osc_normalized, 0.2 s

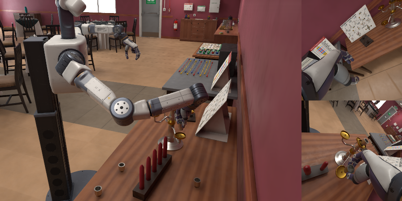R 576 -356 218, 0 0 -100, -9 100 0, 22, tips 15 28 124, 24 65 125, 6 64 125, -10 43 56, -22 42 51. L 430 400 373, 0 0 -100, -91 42 0, 55, tips 15 -12 125, 24 -82 125, 6 -82 126, -10 -40 66, -21 -39 59. Base. Camera 223 -1291 769, 19 90 -40, 98 -20 2

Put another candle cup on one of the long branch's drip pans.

[-0.008, 0.002, -0.064, 0.000, 0.000, 0.000, 0.86, 0.000, 0.000, 0.000, 0.000, 0.000, 0.000, 0.000, 0.000, 0.000, 0.000, 0.000, 0.000, 0.000, 0.000, 0.000, 0.000, 0.000, 0.000, 0.000, 0.000, 0.000, -0.15, 0.000, 0.000, 0.000, 0.000, 0.000, 0.000, 0.000, 0.000, 0.000, 0.000, 0.000, 0.000, 0.000, 0.000, 0.000, 0.000, 0.000, 0.000]
